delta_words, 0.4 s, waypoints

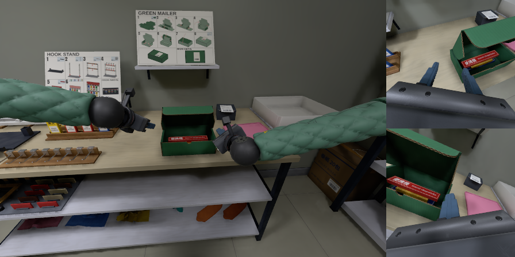R 113 334 576, -21 22 95, 80 -53 30, 0. L -190 284 558, 21 55 81, 89 23 -39, 56. Base. Head -5 29. Camera 457, 0 49 87, 100 0 0

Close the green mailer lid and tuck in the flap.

R right 2 down 4 away 12 tipaway 3 ccw 9 tipright 20 L right 3 up 52 away 14 tipnear 14 cw 15 tipleft 10 B500500500
